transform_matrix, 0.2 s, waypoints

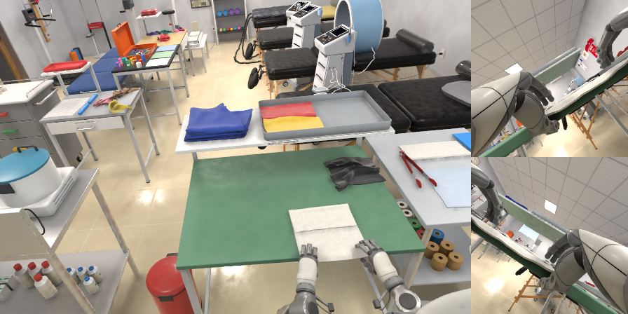R 573 -15 3, 83 16 -53, 52 10 85, 41, tips 14 20 134, 25 78 136, 7 77 136, -11 79 132. L 583 177 4, 81 -25 -53, -51 15 -85, 42, tips 14 -21 134, 25 -78 135, 6 -79 135, -11 -79 131. Base. Camera -148 423 1028, 82 0 -57, -7 -99 -10
right matrix: -0.193 0.521 0.831 0.573 0.981 0.103 0.164 -0.015 0.000 0.847 -0.531 0.003; gripper: 0.041; thumb: 0.014 0.020 0.134; index: 0.025 0.078 0.136; middle: 0.007 0.077 0.136; ring: -0.011 0.079 0.132
left matrix: -0.293 -0.509 0.810 0.583 -0.956 0.154 -0.249 0.177 0.002 -0.847 -0.532 0.004; gripper: 0.042; thumb: 0.014 -0.021 0.134; index: 0.025 -0.078 0.135; middle: 0.006 -0.079 0.135; ring: -0.011 -0.079 0.131
base: 0.000 0.000 0.000

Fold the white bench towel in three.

right matrix: -0.193 0.520 0.832 0.573 0.981 0.102 0.164 -0.016 0.000 0.848 -0.530 0.005; gripper: 0.033; thumb: 0.015 0.024 0.134; index: 0.025 0.073 0.135; middle: 0.007 0.071 0.136; ring: -0.011 0.073 0.132
left matrix: -0.293 -0.508 0.810 0.582 -0.956 0.153 -0.250 0.177 0.003 -0.847 -0.531 0.006; gripper: 0.034; thumb: 0.015 -0.025 0.134; index: 0.025 -0.073 0.135; middle: 0.006 -0.074 0.135; ring: -0.011 -0.074 0.131
